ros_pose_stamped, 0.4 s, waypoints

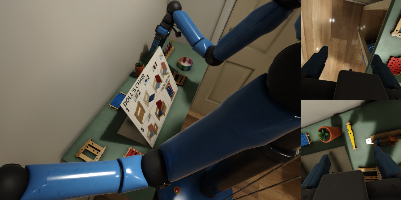R 539 -328 184, 22 27 -94, -7 -96 -29, 94. L 484 534 191, 0 0 -100, 0 -100 0, 94. Base. Camera 230 489 784, 22 -58 -79, -90 -43 6
right_pose: {position: {x: 0.5394, y: -0.3283, z: 0.1837}, orientation: {x: -0.983, y: 0.050, z: -0.104, w: 0.141}}
right_gripper: {position: 0.0940}
left_pose: {position: {x: 0.4839, y: 0.5345, z: 0.1911}, orientation: {x: -1.000, y: 0.000, z: 0.001, w: 0.000}}
left_gripper: {position: 0.0940}
base: {forward: 0.0000, left: 0.0000, turn_left: 0.000}

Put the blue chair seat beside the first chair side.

right_pose: {position: {x: 0.5389, y: -0.3285, z: 0.1837}, orientation: {x: -0.983, y: 0.050, z: -0.104, w: 0.140}}
left_pose: {position: {x: 0.4833, y: 0.5349, z: 0.1911}, orientation: {x: -1.000, y: 0.000, z: 0.000, w: 0.000}}
base: {forward: -0.0291, left: 0.0436, turn_left: -0.146}
